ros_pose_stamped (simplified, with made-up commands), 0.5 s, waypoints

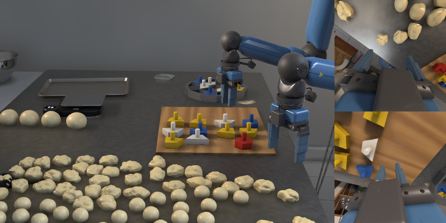R 416 -332 83, -1 -1 -100, 3 -100 1, 30. L 591 178 122, 0 0 -100, 0 -100 0, 94. Base. Camera 1429 1078 644, -45 -83 -33, -88 47 0
right_pose: {position: {x: 0.4156, y: -0.3316, z: 0.0835}, orientation: {x: 1.000, y: 0.017, z: -0.003, w: 0.004}}
right_gripper: {position: 0.0296}
left_pose: {position: {x: 0.5908, y: 0.1780, z: 0.1219}, orientation: {x: -1.000, y: 0.000, z: 0.000, w: 0.000}}
left_gripper: {position: 0.0940}
base: {forward: 0.0000, left: 0.0000, turn_left: 0.000}

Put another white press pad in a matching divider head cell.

right_pose: {position: {x: 0.4661, y: -0.2749, z: 0.0818}, orientation: {x: 1.000, y: -0.002, z: 0.001, w: -0.002}}
base: {forward: 0.0001, left: 0.0001, turn_left: 0.000}
